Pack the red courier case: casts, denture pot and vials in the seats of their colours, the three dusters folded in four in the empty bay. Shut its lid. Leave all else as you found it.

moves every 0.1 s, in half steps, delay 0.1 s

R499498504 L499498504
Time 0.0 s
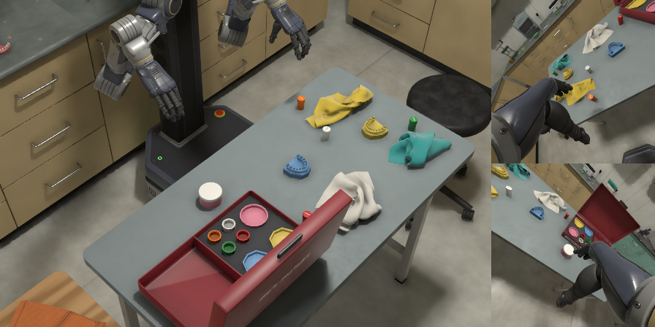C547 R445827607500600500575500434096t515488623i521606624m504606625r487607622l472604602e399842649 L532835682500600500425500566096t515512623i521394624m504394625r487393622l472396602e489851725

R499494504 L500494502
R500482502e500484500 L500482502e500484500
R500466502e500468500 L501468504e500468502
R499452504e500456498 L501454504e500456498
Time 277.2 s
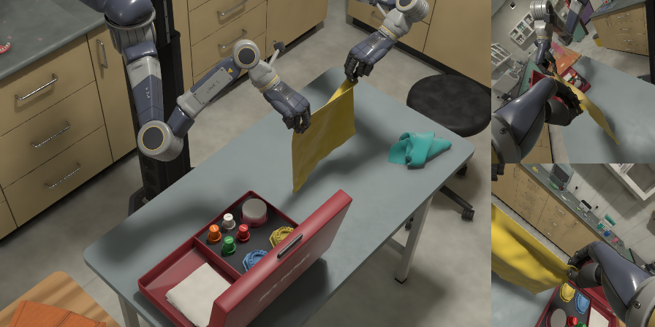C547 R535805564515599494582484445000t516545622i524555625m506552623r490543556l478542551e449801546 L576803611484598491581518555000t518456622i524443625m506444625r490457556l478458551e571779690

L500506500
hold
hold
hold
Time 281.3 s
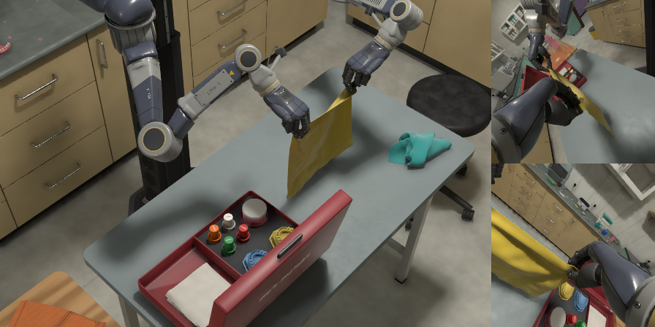C547 R535811564514599491581483444000t516545622i524555625m506552623r490543556l478542551e448803547 L576813612491599494583510555000t518456622i524443625m506443625r490457556l478458551e570783691

R478538517500500503500 L479538519
R474534522501500504500e483518507 L473536524499500498500
R470534524504500505500t501515493e480518507 L471536528
R467538526504500505500e478524511 L470536529
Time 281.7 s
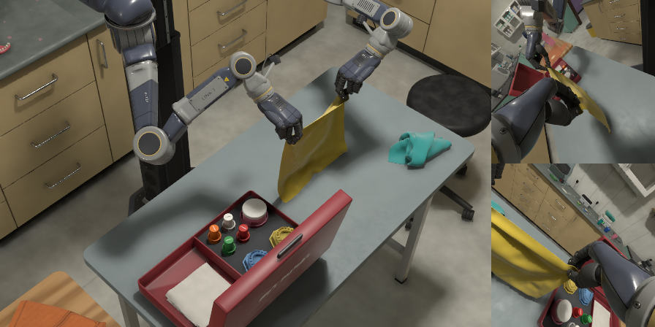C547 R530820568512599491581485444000t516545622i524555626m506552623r490543556l478542551e444809550 L572822615493600495583509555000t518456622i524443625m506443625r490457556l478458551e568788696

R467538526e478526514 L467538529
R467538526503500503500e476524516 L467538529
R467540526504500505500 L467538529
R466540528502500506500 L465540530
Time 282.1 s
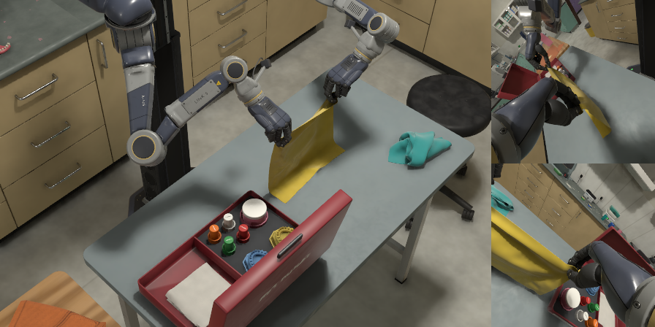C547 R523829574509599494581489443000t516545622i524555626m506552623r490543556l478542551e438814552 L565831621493600495583509555000t518456622i524443625m506443625r490457556l478458551e565795704

R464540529501500504500 L465540530
R466540528503500503500 L465540530e477524531
R466540528504500505500 L465540530
R464540529 L464540532
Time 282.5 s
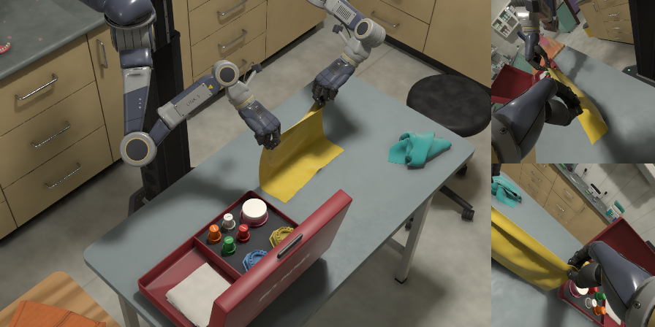C547 R516838580507600496582492443000t516545622i524555626m506552623r490543556l478542551e432820557 L558840628493600495583509555000t518456622i524443625m506443625r490457556l478458551e559802711

R463542530501500504500e466516516 L462542533
R461544532502500506500e467510513 L461546534
R460546533504500505500e465508512 L461546534
R461546532503500503500e467506508 L464544535
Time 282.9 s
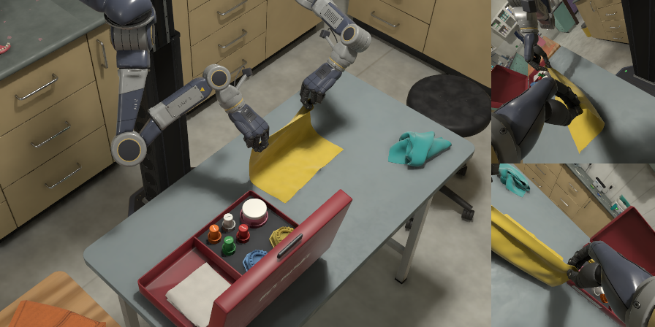C547 R508847587503600497582496443000t516545622i524556626m506552623r490543556l478542551e424824561 L550850635493600495583509556000t518456622i524443625m506443625r490457556l478458551e552808719

R464540529503500503500e473502505 L467540532
R470532524504500505500e481498503 L471532525
R478524517 L479524519
R488514508500500503500 L488512511
